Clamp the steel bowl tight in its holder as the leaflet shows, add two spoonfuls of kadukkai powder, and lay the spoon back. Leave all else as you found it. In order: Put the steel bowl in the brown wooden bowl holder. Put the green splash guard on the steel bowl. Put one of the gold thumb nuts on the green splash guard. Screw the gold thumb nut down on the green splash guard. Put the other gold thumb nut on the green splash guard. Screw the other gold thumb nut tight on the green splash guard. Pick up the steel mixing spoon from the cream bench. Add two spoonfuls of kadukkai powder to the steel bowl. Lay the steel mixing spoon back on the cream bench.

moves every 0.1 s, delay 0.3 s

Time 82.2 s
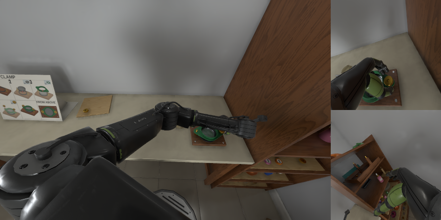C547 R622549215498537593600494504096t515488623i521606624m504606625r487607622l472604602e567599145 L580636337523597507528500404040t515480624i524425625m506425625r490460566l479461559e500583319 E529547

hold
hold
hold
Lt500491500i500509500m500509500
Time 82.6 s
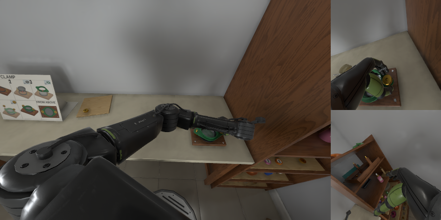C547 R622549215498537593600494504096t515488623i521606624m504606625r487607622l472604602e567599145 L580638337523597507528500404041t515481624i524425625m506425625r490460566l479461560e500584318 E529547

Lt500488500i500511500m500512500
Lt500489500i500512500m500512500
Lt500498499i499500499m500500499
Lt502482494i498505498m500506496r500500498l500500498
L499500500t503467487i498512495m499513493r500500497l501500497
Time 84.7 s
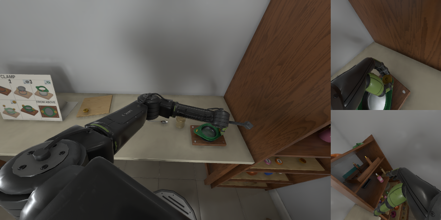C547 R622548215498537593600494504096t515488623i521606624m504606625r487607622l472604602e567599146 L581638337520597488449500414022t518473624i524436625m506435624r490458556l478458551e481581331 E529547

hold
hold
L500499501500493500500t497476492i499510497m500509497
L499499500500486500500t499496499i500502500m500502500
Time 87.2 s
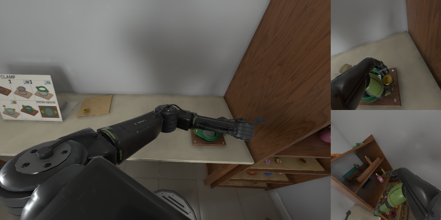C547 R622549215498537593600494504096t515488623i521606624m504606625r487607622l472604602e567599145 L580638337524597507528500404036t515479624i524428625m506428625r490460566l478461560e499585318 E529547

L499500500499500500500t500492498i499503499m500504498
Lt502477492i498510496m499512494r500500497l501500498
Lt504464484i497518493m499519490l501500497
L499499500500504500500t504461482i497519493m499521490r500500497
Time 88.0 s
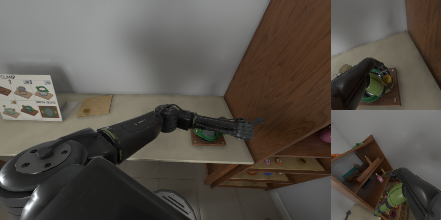C547 R622549215498537593600494504096t515488623i521606624m504606625r487607622l472604602e566599145 L580639337523597506526500403023t516473624i523436625m506434625r490460563l479461557e499585318 E529547

L500499501500519500500
R499499500 L499498501500519500500t497461482m500518492r500499497l500499498
L499498501499519499500e484494512
L499498501499519499500t494462482l500499498
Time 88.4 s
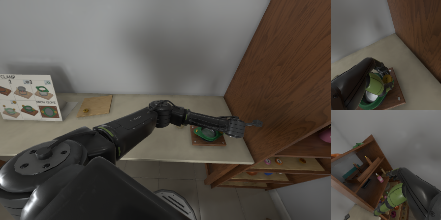C547 R622549215498537593600494504096t515488623i521606624m504606625r487607622l472604602e567599145 L580639337524597499497500400021t521473624i523436625m505436625r490460559l479461554e491584325 E529547

L499498501500519500500
L499498501500520500500t492462483m502516493r499499499l500499499
L499498502499520499500t490463483
L499498502499519499500
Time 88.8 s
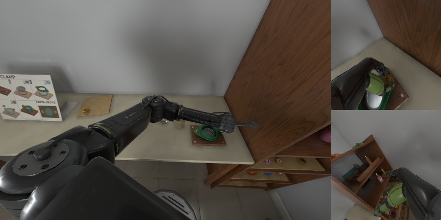C547 R622548215498537593600494504096t515488623i521606624m504606625r487607622l472604602e567599145 L580638337523597493470500405020t523472624i523437625m504437624r490459557l479460552e485582329 E529547

L499498501500519500500t488463483i498517494m500515494r500498499l500499500
L498499501500516500500t487464484i499516494e494492505
Lt489467485i499511495m499518492
Lt488469486i499508496
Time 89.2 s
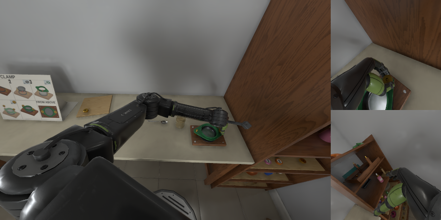C547 R622549215498537593600494504096t515488623i521606624m504606625r487607622l472604602e567599145 L581638337521597486445500417020t522472624i523438625m506436625r490458556l478459551e480581331 E529547

Lt487471487i498507498
hold
L495499504500496501500t495485496i499504499m501510497
L494499504500488501500t501500500i500501499m500501500
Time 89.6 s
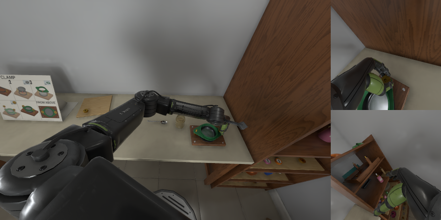C547 R622549215498537593600494504096t515488623i521606624m504606625r487607622l472604602e566599146 L581639337519597485436501423018t521470624i524441624m505435625r490457556l478458551e479580332 E529547

L494499504499483501500t500502500i500498499m500498500
L495499503500481500500t500504499i500497499m499496499
L496499502500480500500t497507499i500493500m500493499r500501502l500501501
L497499500500480500500t494506500i499491501m501495500r500504503l500500503
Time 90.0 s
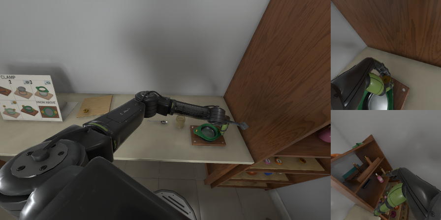C547 R622549215498537593600494504096t515488623i521606624m504606625r487607622l472604602e566599146 L581638337521597487445500417021t522472624i524439625m505433626r490457556l478458551e480581331 E529547

L499499499500481500500t493504500i499492501r500501505l500501504e516502492
L500500498500481500500t495501500i500497500m501500500r500501503l501503504
L500499499500481500500t498499500r500499505l501502505
L499499498500481500500
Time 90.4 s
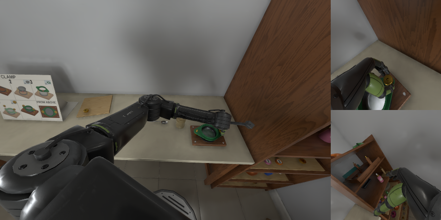C547 R622549215498537593600494504096t515488623i521606624m504606625r487607622l472604602e567599145 L580638338524597492470500405036t518480624i524429625m505427625r490460558l478459553e486583328 E529547

L498499499500481500500r500499503
L498500499500482500500r500500502l500500501
L499499499500482500500
L500499499500482500500r500501501e520498487
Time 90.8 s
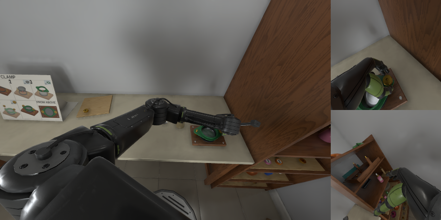C547 R622549215498537593600494504096t515488623i521606624m504606625r487607622l472604602e567599145 L580638337525597499498499400037t515480624i524428625m506427625r490459564l478461558e492584324 E529547

L499499499501486500500r500501501
L499499499501493501500
hold
hold
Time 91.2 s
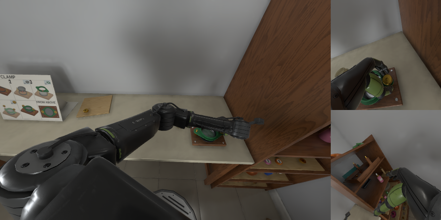C547 R622549215498537593600494504096t515488623i521606624m504606625r487607622l472604602e567599145 L580638337524597506525499403037t515479624i524428625m506427625r490459565l478461559e499585319 E529547

hold
hold
Lt500495500i500504500m500506500
Lt500489500i500510500m500512500
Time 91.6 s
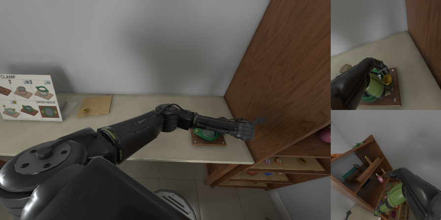C547 R622549215498537593600494504096t515488623i521606624m504606625r487607622l472604602e567599145 L580638337523597507528500404037t515479624i524428625m506427625r490460566l478461559e500584318 E529547

Lt500489500i500510500
Lt501494499i499500500m500502499
Lt502479493i498505498m500508495r500500497l501500498
Lt504465485i497513495m500515492
L499499501500501499500t504464483i498516494m499517491r500500497l501499497
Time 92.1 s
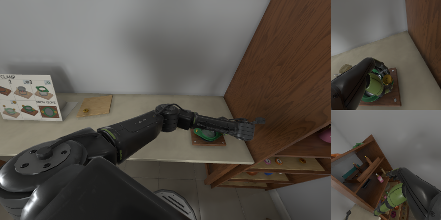C547 R622549215498537593600494504096t515488623i521606624m504606625r487607622l472604602e567599145 L580638337523597507528500404025t515475625i525435625m506434626r490460566l478461559e500584318 E529547

L498499502500507499500t505463483i498519493m499521491r500500497
L498498503500514500500r500500497l501500498
L499498503500518500500i497518494m500520492r500500497l500500498
L500498502500519500500t503462483m500518492r500500497l500500498
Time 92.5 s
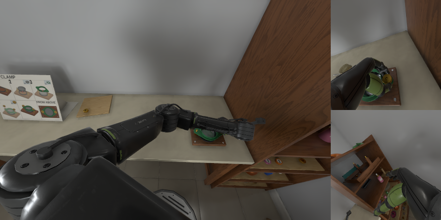C547 R622549215498537593600494504096t515488623i521606624m504606625r487607622l472604602e567599146 L580639337524597506526500403023t515472624i524434625m505434625r490460563l479460556e498585319 E529547

L500498502500519500500
L501498502500520500500t499461482m500516493r500499498l500499498
L501498501500520499500e484494512
L501498501500520499500t495461482m500514494r500499498l500499498
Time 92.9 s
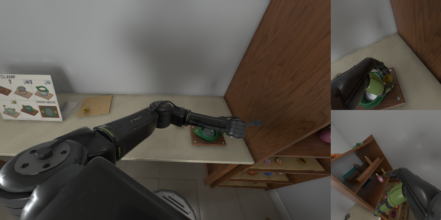C547 R622549215498537593600494504096t515488623i521606624m504606625r487607622l472604602e567599145 L580639337524597500501500400022t520473624i524435624m505437624r490460559l479460554e492584324 E529547

L502498501499520499500t492461482m500512495r499499499
L502497500499520499500
L502497500500521499500t489461482r500499499l500499499
L499498502500520500500t490463482i498515495m501516493r500499499
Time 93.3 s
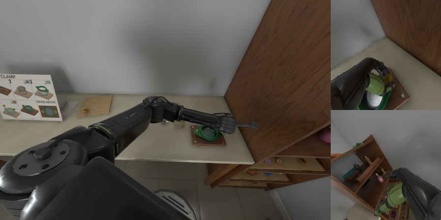C547 R622549215498537593600494504096t515488623i521606624m504606625r487607622l472604602e567599145 L580639338523597494474500403020t525473624i524435624m505439623r490459557l478459552e485582328 E529547

L498498502500520500500
L497498503499518500500t488464482i498513495m501517492r500499500e491491507
L494498505500511500500t490467483i498509496m500520491
L494498505
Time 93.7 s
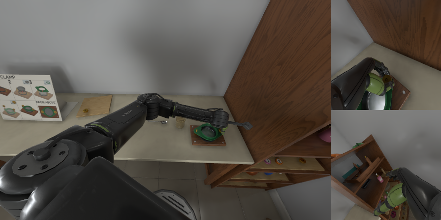C547 R622549215498537593600494504096t515488623i521606624m504606625r487607622l472604602e566599145 L581638337521597487447500415017t522469624i524440624m505435625r490458556l478458551e481581331 E529547

L494498506500501500500
Lt501469485i499507497
L492498509
L492498509500498501500t500478491i499504499m499515494
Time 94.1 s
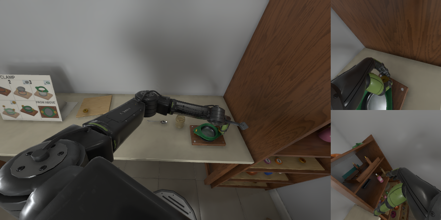C547 R622549215498537593600494504096t515488623i521606624m504606625r487607622l472604602e566599146 L581638336519597484436500423011t519466622i523445622m507434625r490457556l478458550e479579332 E529547

L492498508500491501500t496495498i499501499m499506498
L491499506500484501500t494513503i500500499m500498500
L491499505501480501500t494514504i500498500m500496500
L491500503501479501500t493514503i500497500m500494500
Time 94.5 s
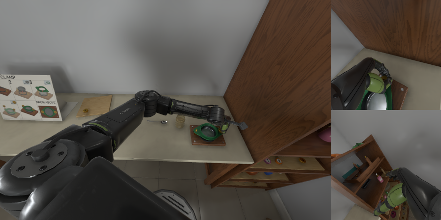C547 R621549216498537593600494504096t515488623i521606624m504606625r487607622l472604602e566598145 L581638336520597484437500423000t525454619i523444622m507435625r490457556l478458550e479580332 E529547

L493502502500480501500t490519504i500490502m500493500r500501502l500502504
L494504501500480501500t487521503i500487502m499497500r500502506l501503504
L496504500500481501500t486521503i500488502r500501504l500501504e515503491
L497505498500481501500t484518502i500496501l500500502e517502490
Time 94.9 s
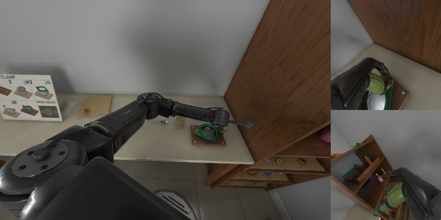C547 R622548216498537593600494504096t515488623i521606624m504606625r487607622l472604602e567599145 L581637338524597490460500408016t526465621i524439623m507429625r490457556l478458551e483582330 E529547

L500500499500481500500t496502500r500500502l500500502
L500499498500481500500t502494500
L499498498500481500500t505492500r500500502l500500502
L498499498500482501500r500500502
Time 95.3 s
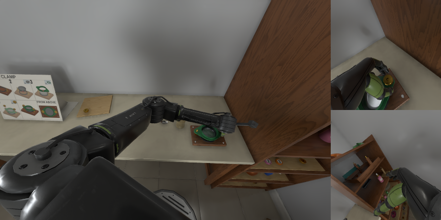C547 R622549215498537593600494504096t515488623i521606624m504606625r487607622l472604602e567599145 L580638338525597496484500401044t512486624i524426625m506427625r490459561l478460555e488583327 E529547

L499500499500482500500t502497500l500500502
L499499499501483500500r500500502
L499499500501489500500l501500501
L499499500500496500500r500501501l501500501
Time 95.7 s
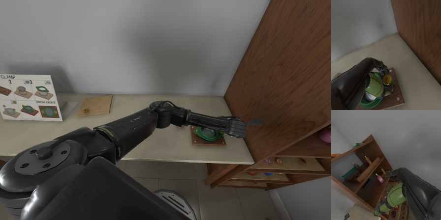C547 R622549215498537593600494504096t515488623i521606624m504606625r487607622l472604602e567599145 L580638337524597503515499401037t514480624i523428625m506427625r490459564l478460557e497585320 E529547

Lr500501501
Ll500501501
Lt500494500i500506500m500506500
Lt500488500i500512500m500512500
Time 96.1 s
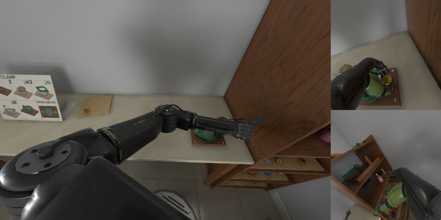C547 R622549215498537593600494504096t515488623i521606624m504606625r487607622l472604602e566599145 L580638337524597507528500404036t515479624i523428625m506427625r490460566l479460559e499585318 E529547

Lt500496500i500502500m500502500
Lt501484495i499505498m500505497r500500498l501499498
Lt503469488i498512495m500512494r500500497
Lt505463483i498518494m499517492l501500497
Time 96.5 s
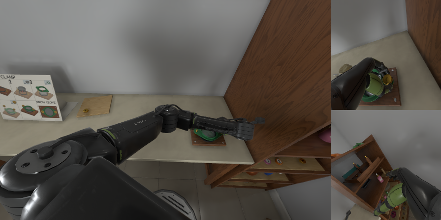C547 R622549215498537593600494504096t515488623i521606624m504606625r487607622l472604602e567599145 L580638337524597507528500404026t515475625i524434626m506433626r490460566l478461560e499585318 E529547

L498498501500501500500i498517494r500500497l500500497
L498498502500507500500t505463483i497519493m499519492r500500497e495496507
L498498503500514500500r500500497l500500498
L498498503500518500500r500500497l501499498
